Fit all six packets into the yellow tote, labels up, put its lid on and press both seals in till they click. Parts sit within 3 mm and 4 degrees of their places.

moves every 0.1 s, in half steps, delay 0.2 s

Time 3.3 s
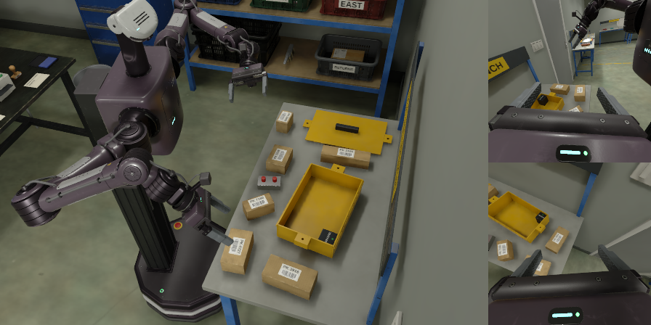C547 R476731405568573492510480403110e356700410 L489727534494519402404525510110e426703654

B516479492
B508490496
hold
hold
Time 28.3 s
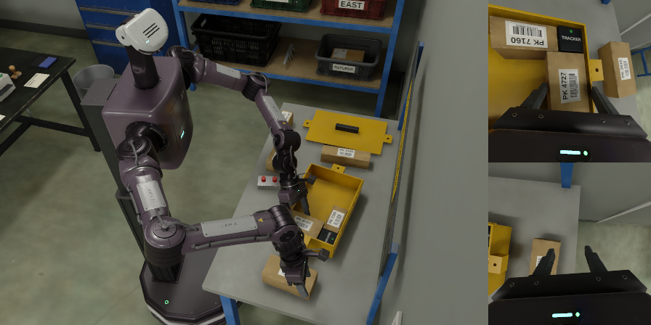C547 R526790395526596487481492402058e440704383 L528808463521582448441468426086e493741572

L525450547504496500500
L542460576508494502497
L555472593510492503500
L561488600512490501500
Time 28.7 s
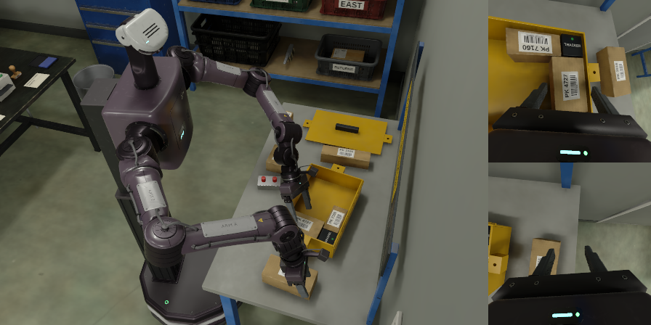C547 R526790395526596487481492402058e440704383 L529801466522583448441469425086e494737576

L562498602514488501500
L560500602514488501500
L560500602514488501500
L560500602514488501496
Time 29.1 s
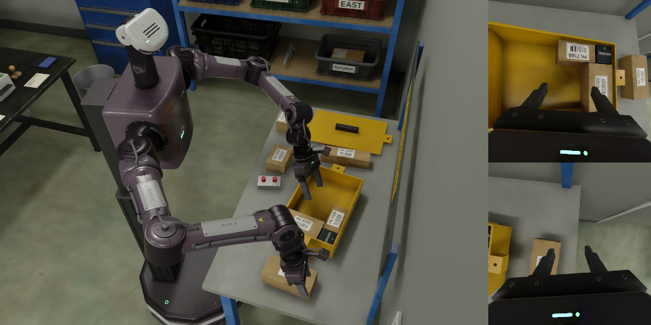C547 R526790395526596487481492402058e440704383 L542797486524587457447474419085e494732585

L560500602514488499500
L560500604514488499500
L560500602512488499500
L560500604512488499497
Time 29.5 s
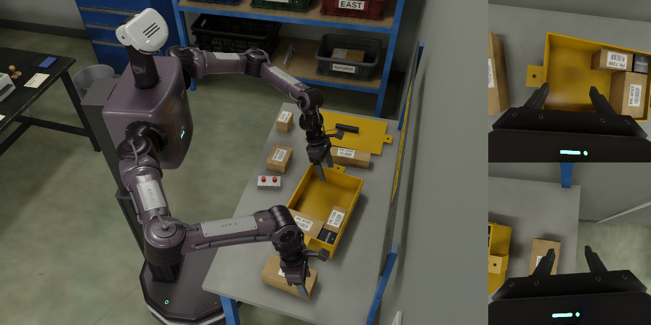C547 R526790395526596487481492402058e439704382 L558797511528591470456484412079e493727591

L557502599512488499500
L555502593512488499500
L551506585510490499500
L544512573510492497500
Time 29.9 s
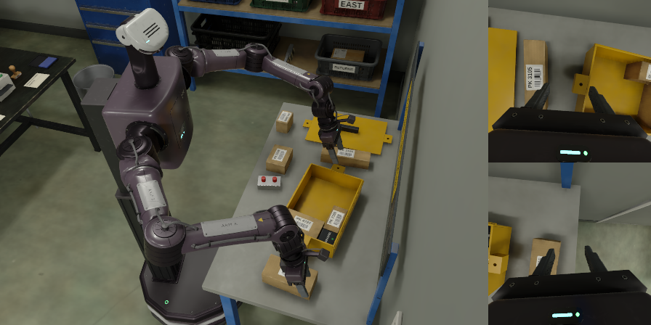C547 R526790395526596487481492402058e439704382 L572798533530593481464493407076e493723594

L525526547506494498500
L509534523
L502524508
L498506504502500498500
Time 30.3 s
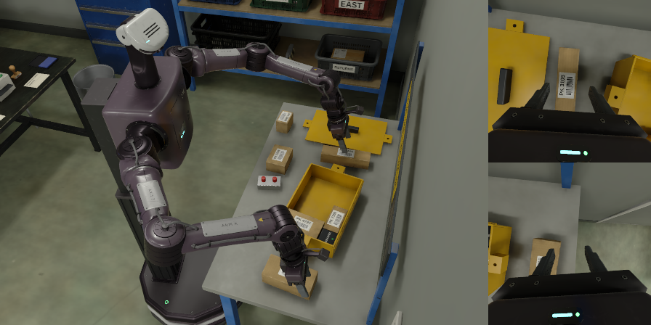C547 R526790395526596487481492402058e439704382 L581801548532594489470499405076e495722592

hold
hold
hold
hold
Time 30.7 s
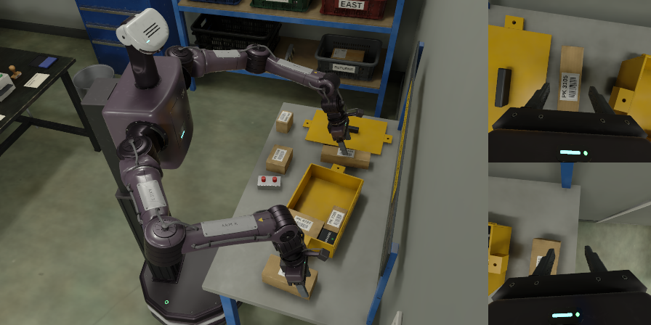C547 R526790395526596487481492402058e439704382 L582804549533594490470500405076e494724591

hold
L496498500
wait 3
L498516502
L498534502
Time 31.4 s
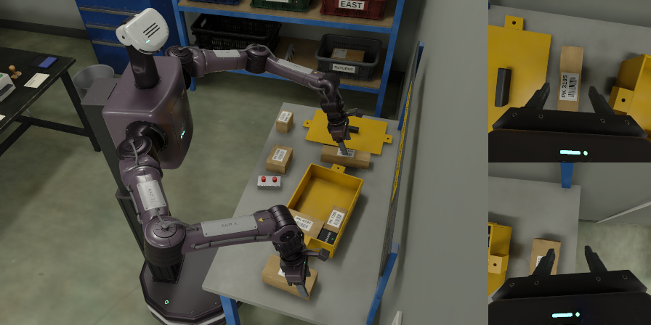C547 R526790395526596487481492402058e439704382 L582804549533594490470500405076e494724591

L496544500
L496544500
L496536502
L496526502500500500474
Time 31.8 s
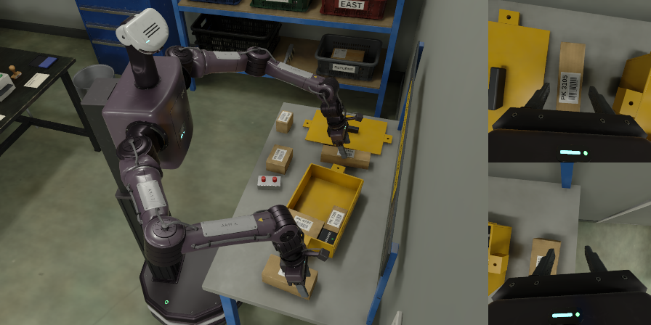C547 R526790395526596487481492402058e439704382 L582811549533594490470500405076e494726590

L498512502
L498502502
hold
hold
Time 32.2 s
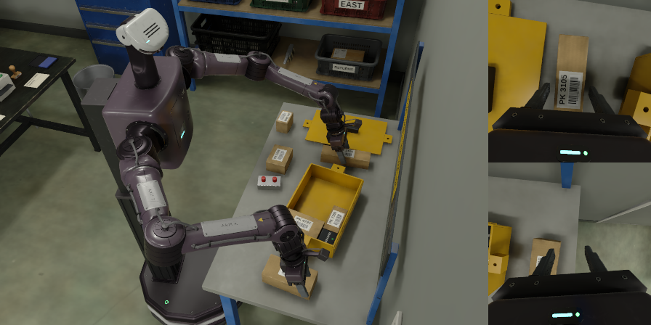C547 R526790395526596487481492402058e439704382 L582817549532594490470500405076e494729587

hold
hold
hold
hold
hold
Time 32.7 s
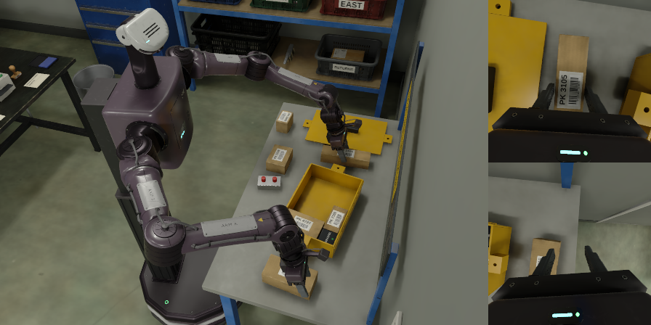C547 R526790395526596487481492402058e439704382 L582817549532594490470500405059e494729587

L496494502
L496470502500500500497
L498440498
L495408490
L485392477498502500500
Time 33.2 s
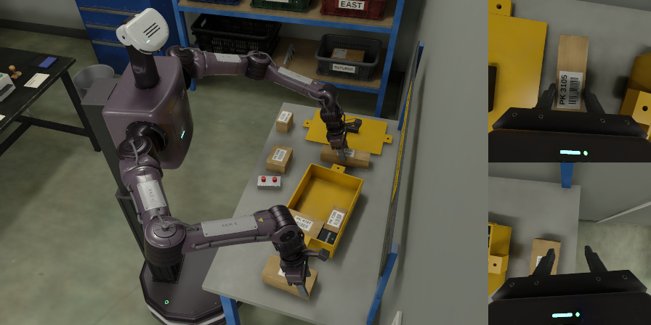C547 R526790395526596487481492402058e439704382 L581815549532594490470500405052e494728589

L469406444498508500500
L453440411500512500500
L446470391500514500500
L444488389500514500500
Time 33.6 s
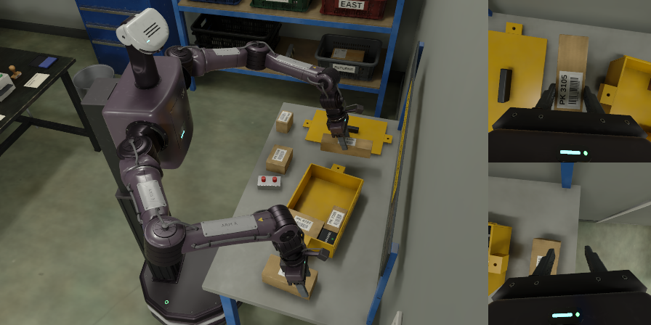C547 R526790395526596487481492402058e439704382 L578795543532594489468500405052e495720593

L446498397500514500500
L451502407500512500500
L462510432500510500500
L472516456500508500500
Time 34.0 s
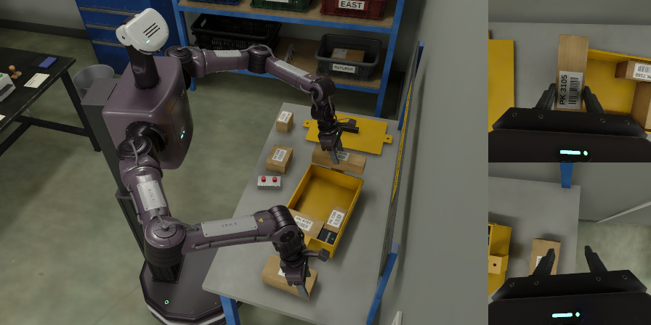C547 R526790395526596487481492402058e439704382 L567791519531594486458500409052e497721586

L485512481
hold
hold
hold
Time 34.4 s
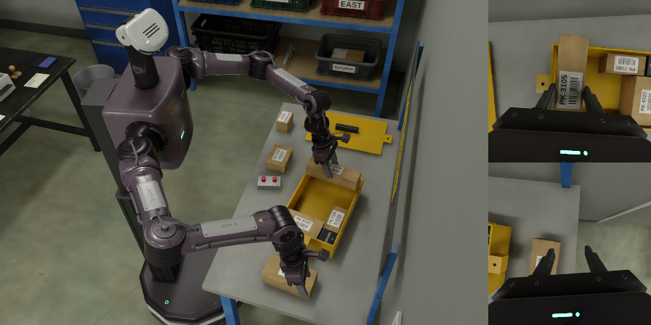C547 R526790395526596487481492402058e439704382 L561794508530594484453500412052e498723580

hold
hold
R487510525502508498512 L498510502
R475526553504516494534 L498524502
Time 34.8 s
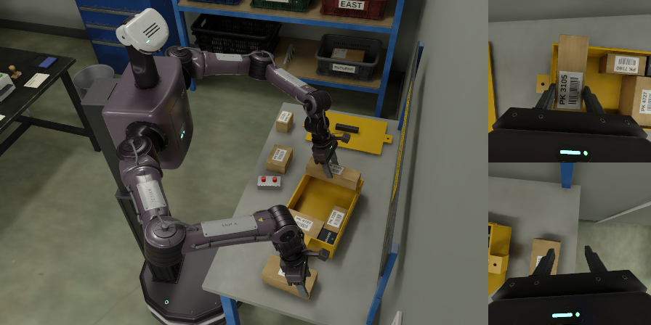C547 R526790395526596487481492402058e439704382 L561794508530594484453500412052e498723580

R464540576505524490500 L498538502
R457546590505528490540 L498544504498498500500
R462540580504524492500 L496548502
R473528559504516492500e516510507 L498548502
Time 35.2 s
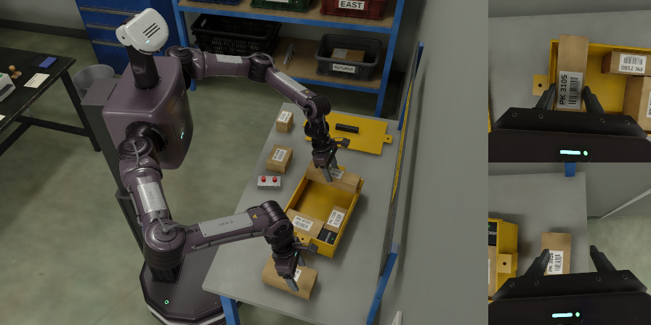C547 R520797407529595486467496406085e439706382 L561801508530594484453500412052e498725579

R484514529504508496500 L498544502
R493504510 L498540502
L496530502
L498520502500502500506
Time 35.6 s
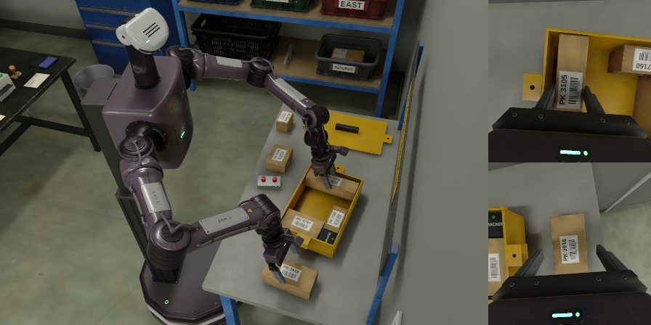C547 R515803417531594485457500410103e441709383 L561811508530594484454500411052e497730578

L498508502
hold
hold
hold
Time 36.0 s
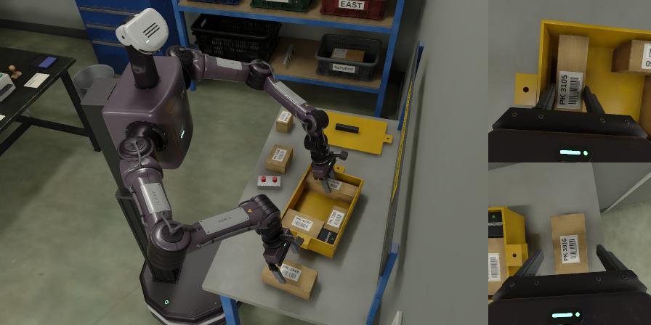C547 R515803417531594486457500410103e441709383 L561815508530594484453500412052e496731577

hold
L498498502502498498500
L498496502510494495500
L496490502521492489500
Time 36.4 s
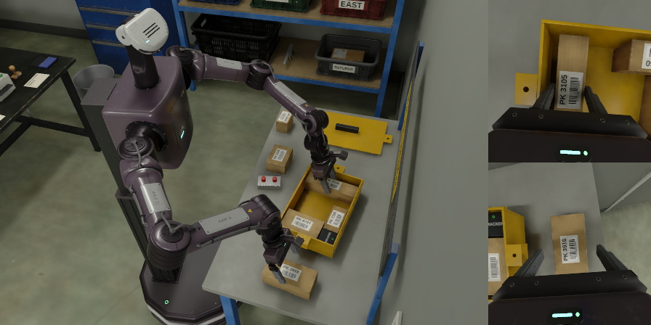C547 R515803417531594486457500410103e441709383 L561815508530594484453500412058e496732577

L494486504533488484500
L492482502541482478500
L492480500545480474500
L492482500545482476500
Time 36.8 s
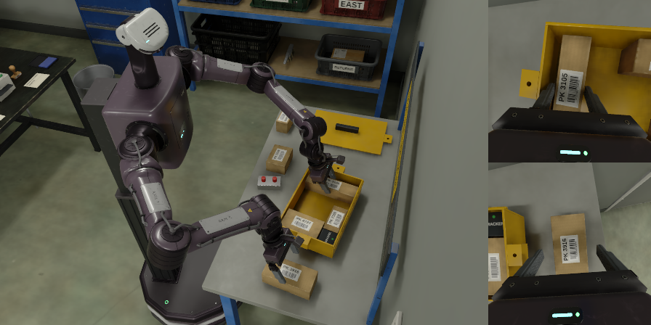C547 R515803417531594486457500410103e441709383 L561813508539592504461521410058e498730571

L492486500539484480500
L494488502529488486500
L497494510514494493500
L503498520
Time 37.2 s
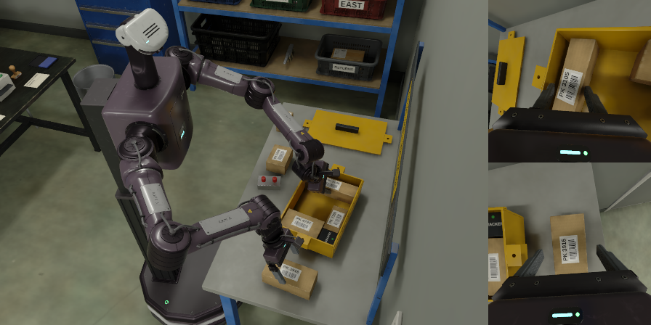C547 R515803417531594486457500410103e441709383 L560810507551578536478552418058e496730549

L507498524
L507498520500500500500
L503498512
hold
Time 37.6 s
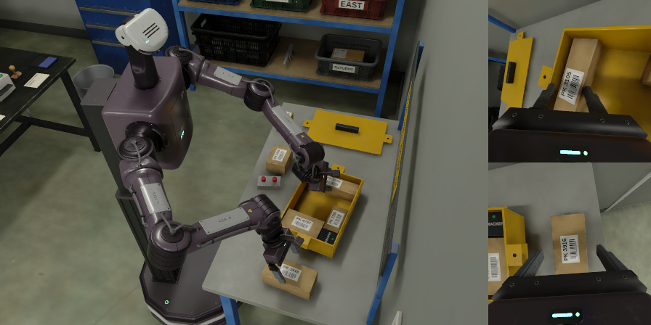C547 R515803417531594486457500410103e441709383 L561810510552576540481556419058e496730546

hold
hold
hold
hold
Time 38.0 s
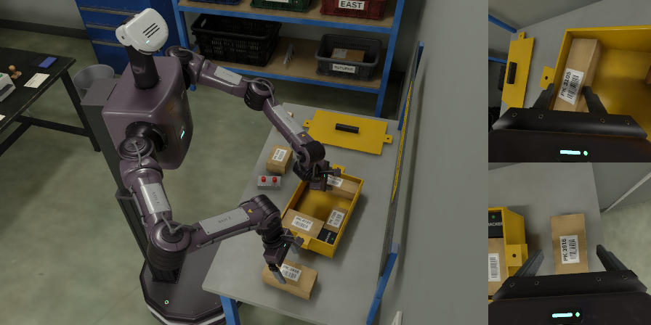C547 R515803417531594486457500410103e441709383 L562810511552575540481556420058e496730547

hold
R498498504 L496498504
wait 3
R498514502 L496474498
R498530502 L493450490498500498508e507474490
R498526502 L487456477492500496500e511442477
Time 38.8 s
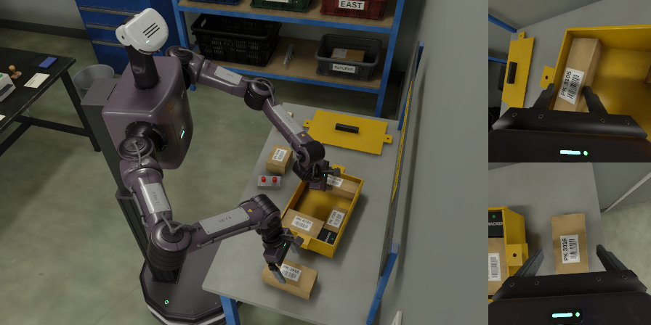C547 R515803418531594486457500410103e441709383 L562810511552575540481556420058e496730547

R500512502 L482478493492494498500e512414469
R498508502 L483486525496486500500e508416472
R496508502 L484486533496484502500e504452492
R498506502 L483488523494488500500e504482506
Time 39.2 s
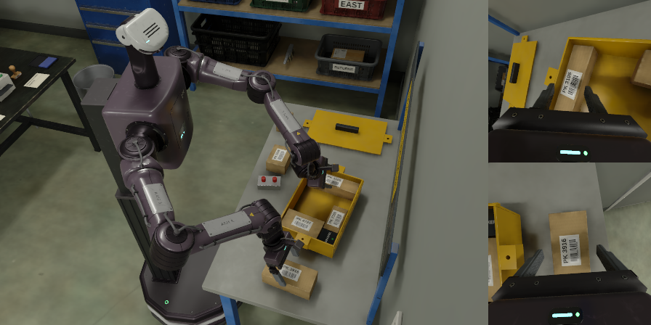C547 R516808418531594486457500410103e442711384 L560803508553576538482554418058e498718544

R500506504 L483488515492488500500e503488510
R500506502 L483488513492488500500e503488510
R498508500 L483486511492490500500e503486510
R496508500 L481488511492490498500e503488512
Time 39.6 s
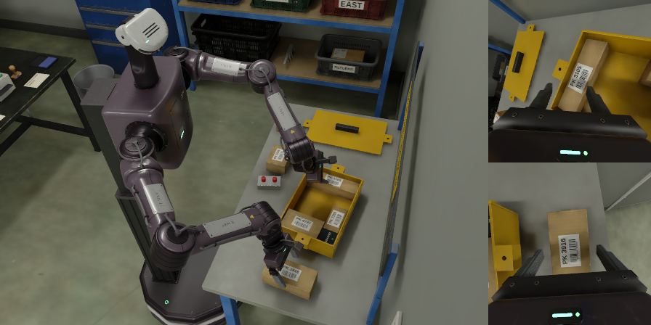C547 R516810418531594486457500409103e443711384 L556800513549578540492550414066e500710545

R498506502 L481486513492488498509e503488512
R498512504 L458488534480468495500e506474530
R498520504498500500475 L427494558466442492519e507454552
R498512502 L412496575460428492500e504442564
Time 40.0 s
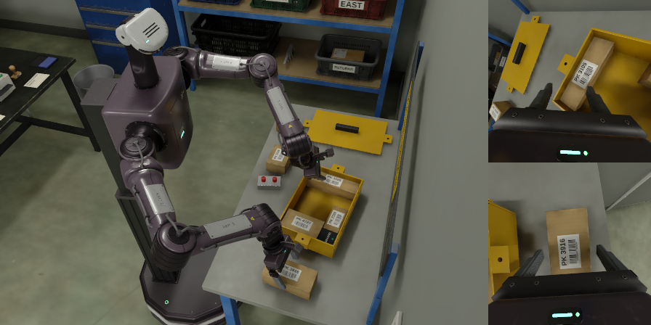C547 R516812417531594486457500410103e443712384 L553797515547579539500544410066e501707549

L407500579462422492521e496436566
L408502577466420494500e493446562
R498498502 L408504575470420496508e490468576
R500498502500500500496 L414506569474424497500
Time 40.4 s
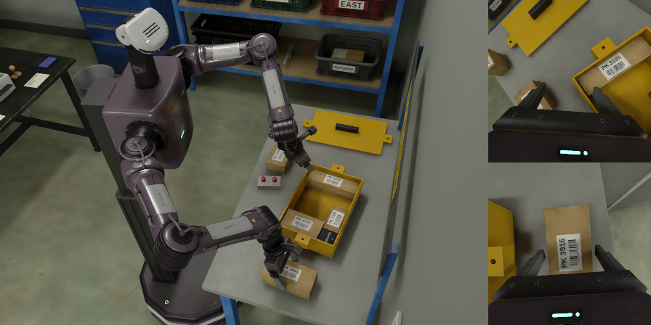C547 R516815418531594485457500410091e444713385 L536796529533587536547518414094e501694563

L420514566480430497500
L445526547488450497500
L471536524494472500500
R498498500 L487528509
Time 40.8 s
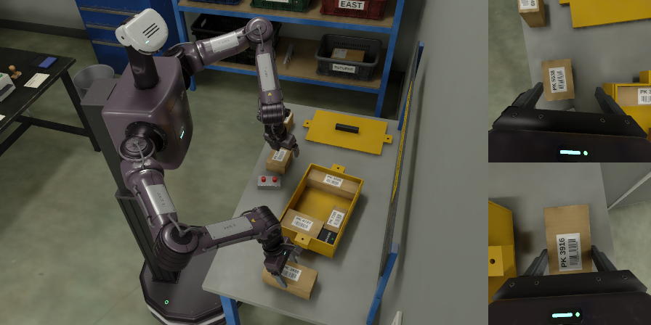C547 R515815417531594485457500410080e444714385 L519798542518593533584503445102e499691581

R498496500 L496510504500498500500
R498478500
R498454502
R500422506500498498500
